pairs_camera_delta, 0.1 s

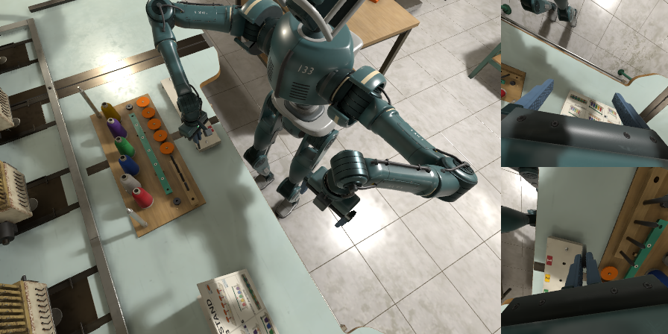R -208 -110 1099, -4 46 89, -53 74 -41, 8. L 182 100 722, -3 45 89, 68 66 -32, 110. Base. Camera 1068, 3 -46 -89

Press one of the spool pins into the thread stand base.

R: position x=-4 y=-45 z=+27 rotation rx=+0.2 ry=+0.1 rz=+0.0 grip=-8 | L: position x=+0 y=+0 z=+0 | base forward=+0 left=+0 turn_left=+0.0
